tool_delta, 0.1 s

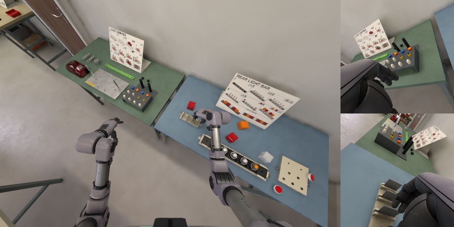R 208 787 300, 0 100 -2, -69 1 72, 31, tips 15 24 124, 23 70 125, 5 70 125, -11 40 66, -27 37 60. L -309 661 181, 0 100 0, 0 0 -100, 96, tips 15 12 123, 26 -105 124, 5 -106 125, -16 -106 122, -40 -102 103. Base. Head 0 66. Camera 892, 0 91 41, 100 0 0

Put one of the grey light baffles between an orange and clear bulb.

R496520500500500482500t500500500i500501500m500500500r500500499l500500500 L500500500500500500500t500500500i500500500m500500500 B500500500
